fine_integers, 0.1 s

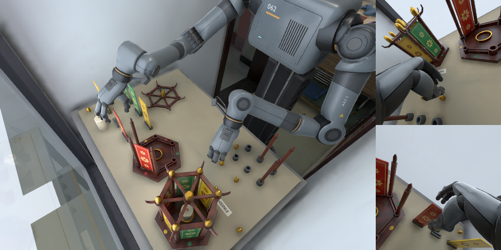R 732 -174 180, 3 2 -100, 100 3 3, 60, tips 17 8 123, 27 85 125, 6 85 124, -13 40 66. L 501 131 87, -1 -1 -100, -90 -43 1, 13, tips 17 -32 123, 25 -62 125, 6 -62 125, -13 -40 66. Base. Camera 827 354 748, -39 -47 -79, -80 60 4
73239,-17386,17968,21812,22507,638,6007,1678,821,12341,2700,8454,12456,560,8501,12446,-1310,4010,6649,50121,13051,8656,26492,-16697,-74,1334,1661,-3210,12318,2486,-6205,12480,560,-6183,12474,-1310,-4015,6640,0,0,0

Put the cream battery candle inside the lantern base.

74800,-21689,15450,22801,21561,336,6037,1689,810,12342,2669,8477,12456,560,8502,12436,-1336,4074,6577,50152,13077,8626,26495,-16697,-79,1350,1668,-3257,12321,2449,-6213,12478,560,-6187,12471,-1332,-4022,6578,-3,0,-3
